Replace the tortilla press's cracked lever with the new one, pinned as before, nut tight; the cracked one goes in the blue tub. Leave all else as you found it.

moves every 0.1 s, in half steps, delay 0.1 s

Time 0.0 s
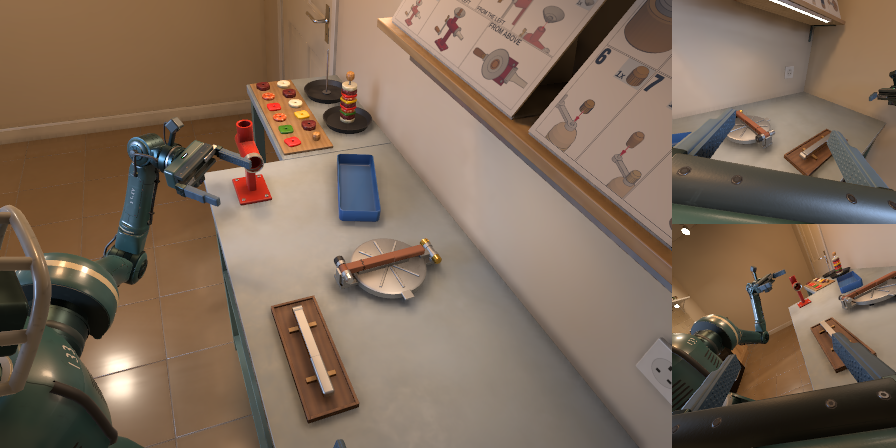C542 R495665317467506594592525531110e462715257 L455649445592507461460513409110e383715447

hold
R500496500 L500496500
R500486500e500486500 L500486500e500486500
R500472500e500472500 L500472500e499472498
R500460500e500460500 L500458500e500460500
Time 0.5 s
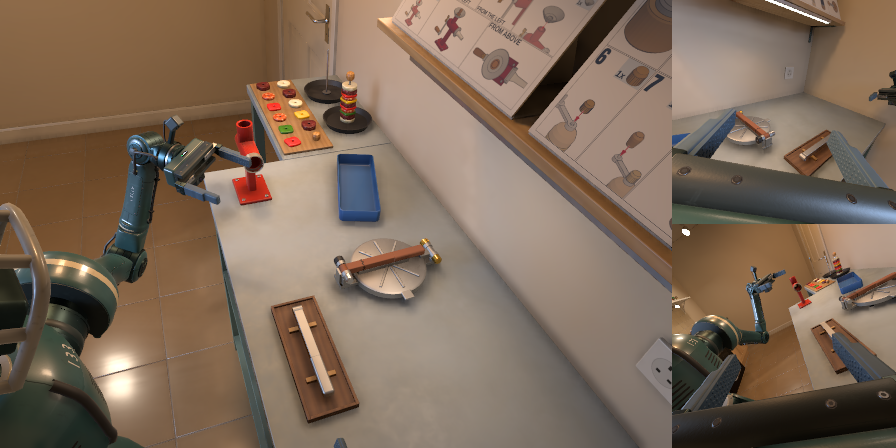C542 R495662317467506594592526531110e463714257 L455647445592507461460513409110e383714447

R500450500e503454501 L500450500e501452504
R500446500e504450501 L500448500e502448506
R500452500e502454499 L500454500e501454502
R500458500e499458498 L500458500e500458500
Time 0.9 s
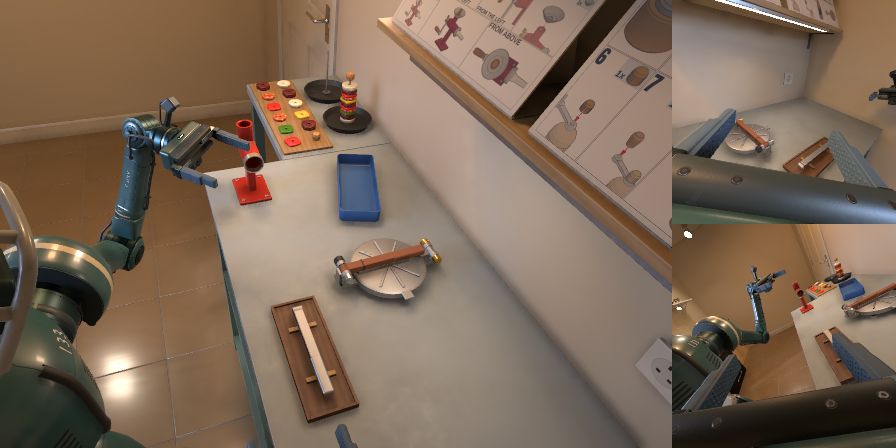C542 R495652317467506594592525531110e463705258 L455637445592507461460513409110e384704448

R500460500e500458500 L500458500e500458500
R500460500e500460500 L500458500e500458500
R500460500e500460500 L500460500e500460500
R500460500e500460500 L500462500e499460498
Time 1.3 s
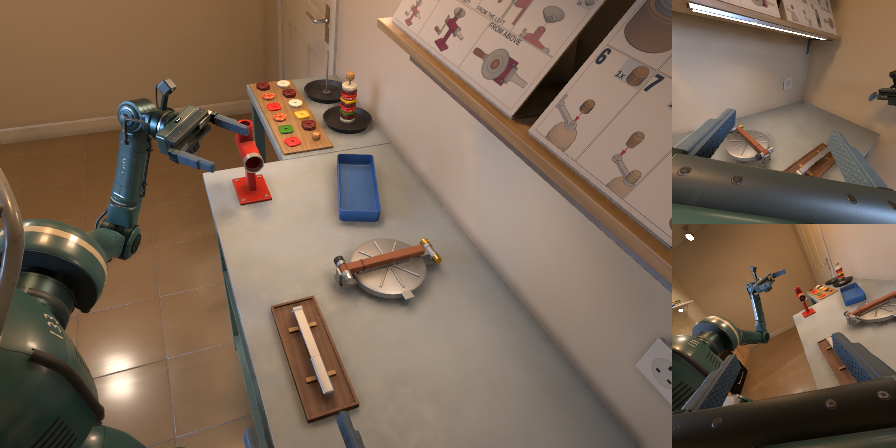C542 R495642317467506594592525531110e463694257 L455627445592507461460513409110e384693448

R500458500e500458500 L500460500e499460498
R500458500e500458500 L500458500e500458500
R500460500e500460500 L500460500e500460500
R500462500e498462501 L500462500e499462498
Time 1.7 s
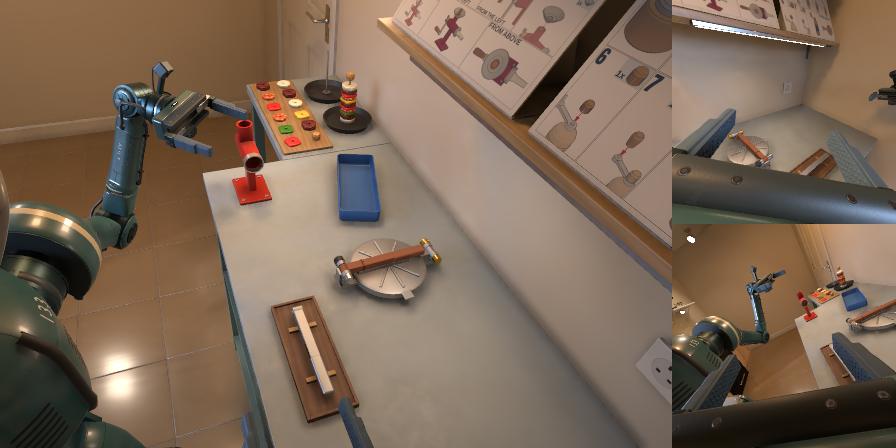C542 R495634317467506594592525531110e463687257 L455619445592507461460513409110e383686448

R500470500e494466500 L500470500e499468492
R500482500e494478500 L500482500e499480492
hold
hold
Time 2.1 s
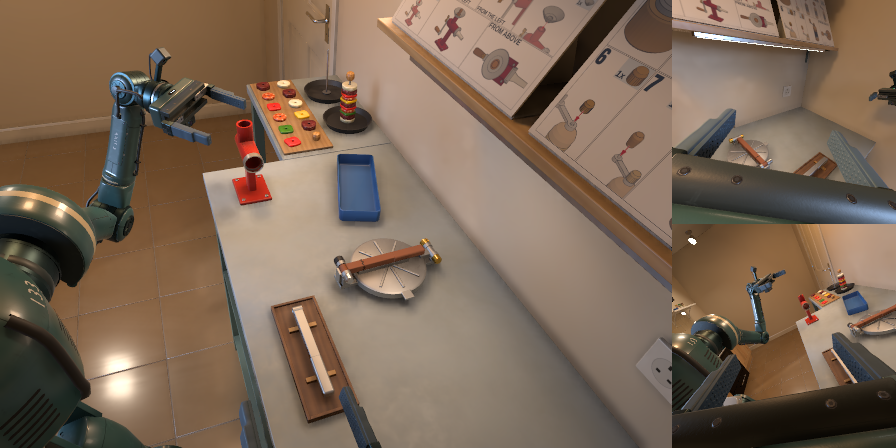C542 R495629317467506594592525531110e462680257 L455614445592507461460513409110e383680447

hold
hold
hold
B501502501
B502506503
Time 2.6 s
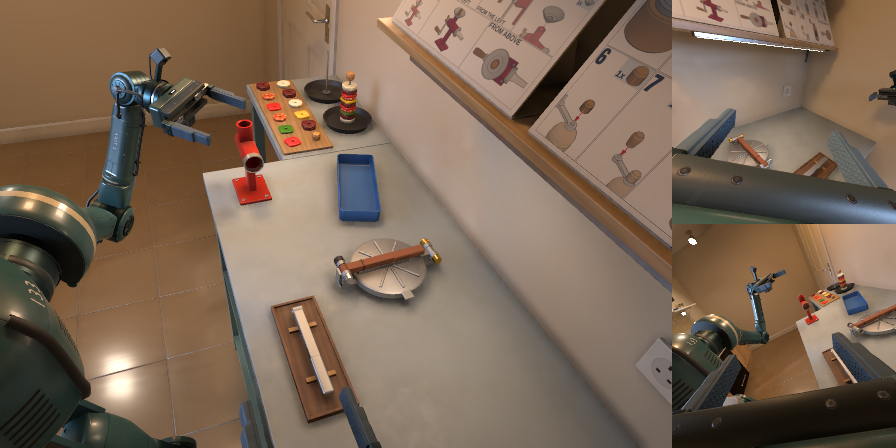C542 R495629317467506594592525531110e462680257 L455614445592507461460513409110e383680447

B505513506
B508520509
B511526511
B512530513
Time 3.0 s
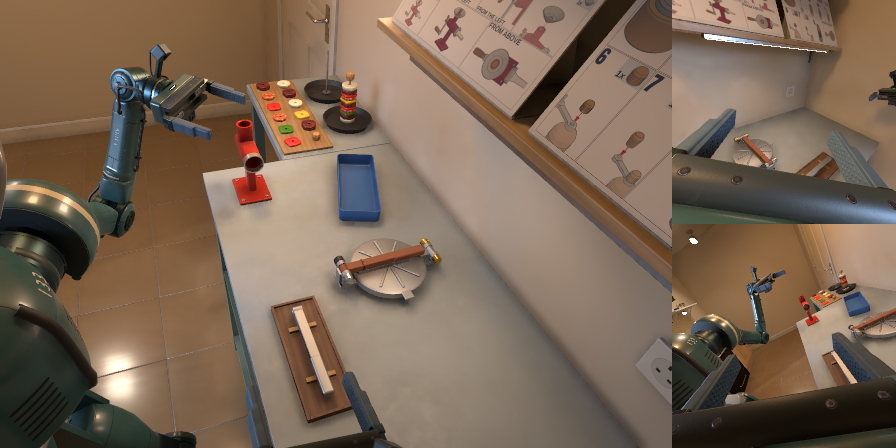C542 R496629324465506594591525532110e465680264 L455614451592507462462513409110e383680452

B513533515
B513535516
B514535517
B513534516
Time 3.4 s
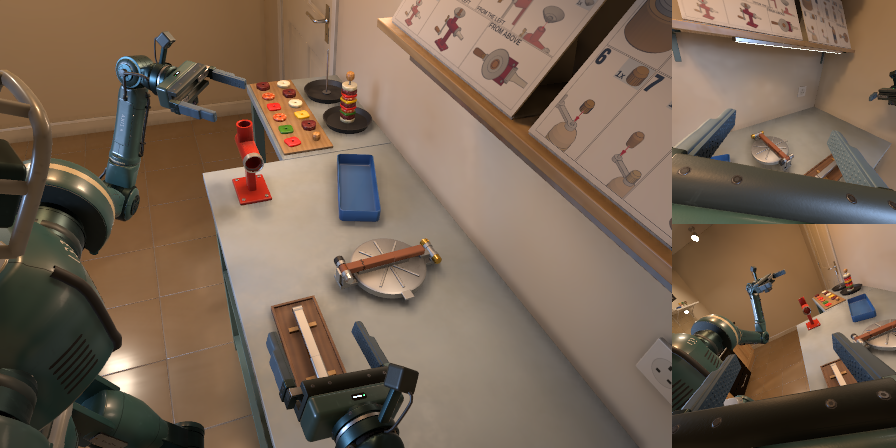C542 R500629343461506592590525536110e471680282 L453614468594507466465513407110e381680466

B513532515
B511528513
B509523510
R499500498 B506516507
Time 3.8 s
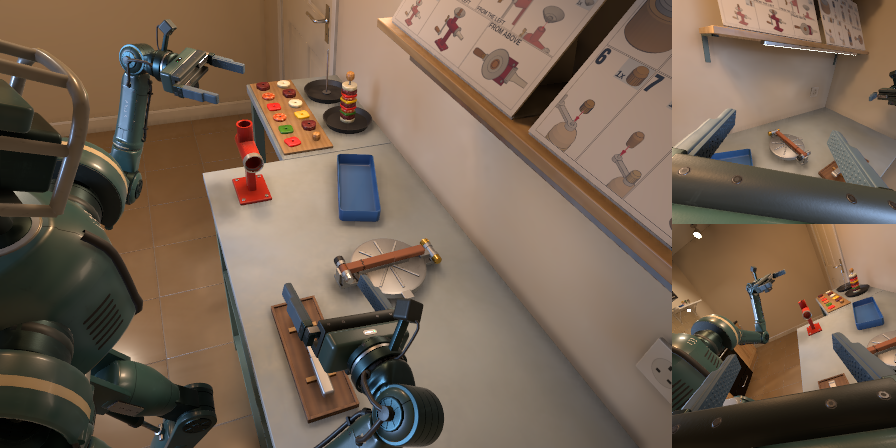C542 R503629365457506590588526540110e477680303 L450614488595507471470513406110e378680482

B504510505
hold
hold
hold
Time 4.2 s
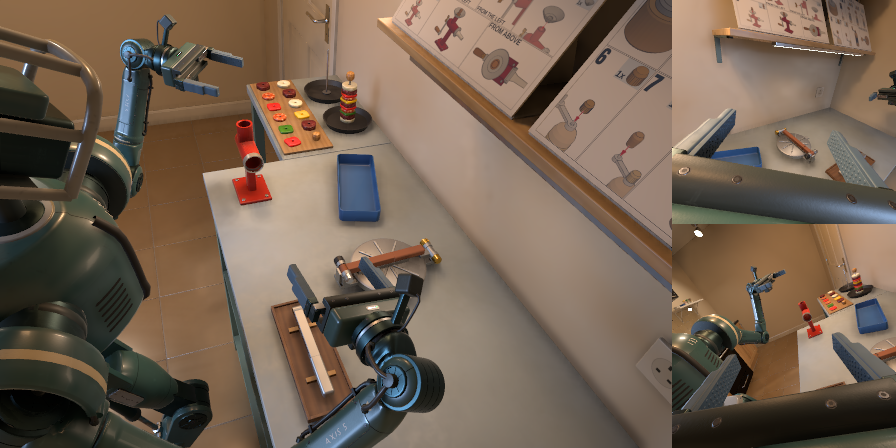C542 R503629370456506589587525541110e478680306 L449614492596507472471513405110e377680485

hold
hold
hold
hold
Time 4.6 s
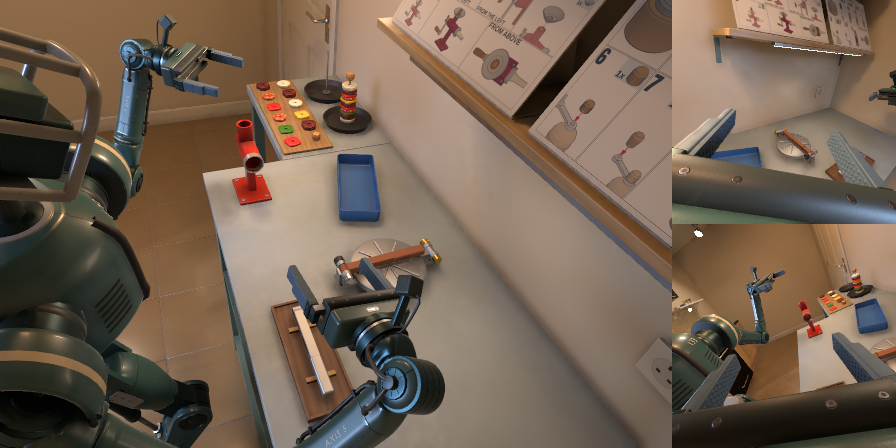C542 R503629369456506590587525541110e478680306 L449614492596507472471513405110e377680485

R503510508498500494460 L517510481503500503460
R504520518498502488460 L535522460506502504460
R507528525497504484460 L553532439507504508460
R507532527496504482460 L563538430508504510460
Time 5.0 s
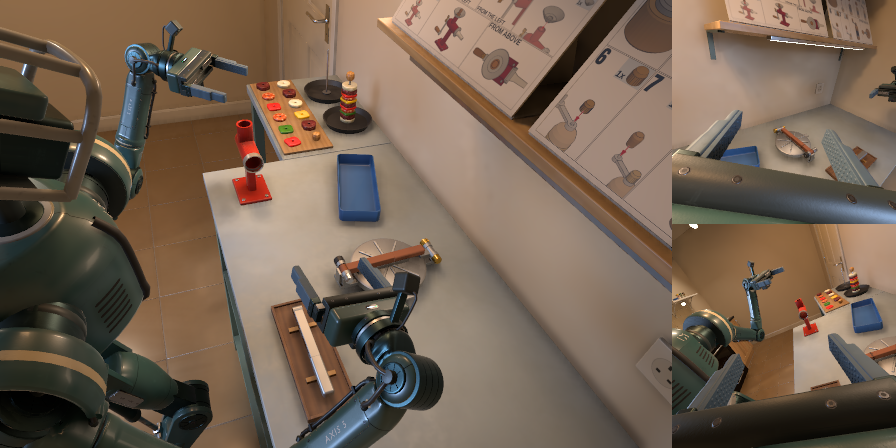C542 R504633373458510590590520540092e478681307 L456618484595511471469515406087e377681484

R508536529495504480460 L567542424510504509460
R509538533495504479461 L569542423510504509466
R510540535497504478500 L567540424510504509500
R510540535497504478500 L567540424510504509500
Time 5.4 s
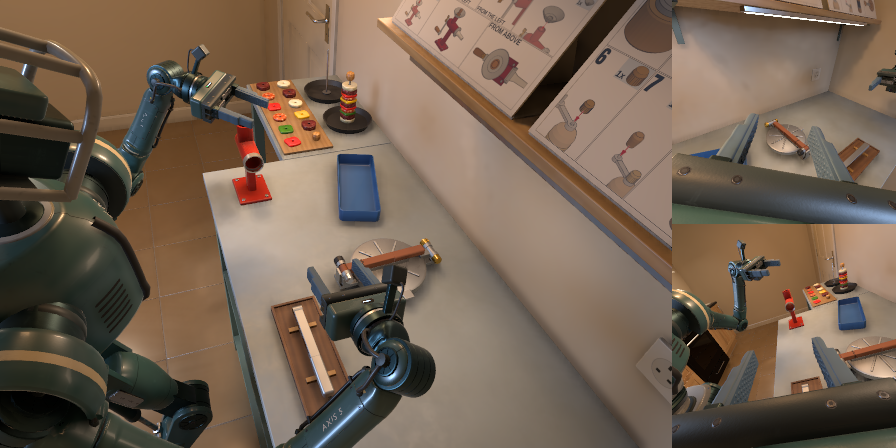C542 R505639379462518591592509537061e477681308 L468626470593519469466519408056e377680485

R510540535494504477500 L568542422510504509500
R509540533494504477500 L567540424510504509500
R509538533495504479500 L565538425509504508500
R509536531495504480500e492510513 L562538428509502508500e549446532
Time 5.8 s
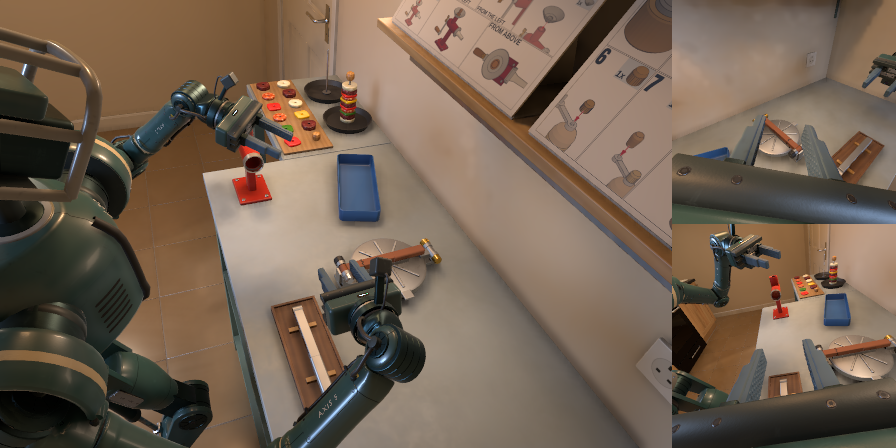C542 R508649387469528591594493534044e476683310 L484636452590529468461523411044e381668493

R509536531497504478500 L563542430510502509500e584488509
R510538535496504476500 L564546429510504509500e606520489
R510540535494504477500 L557552438514506510500
R510540535495504479500 L546558455519506512500
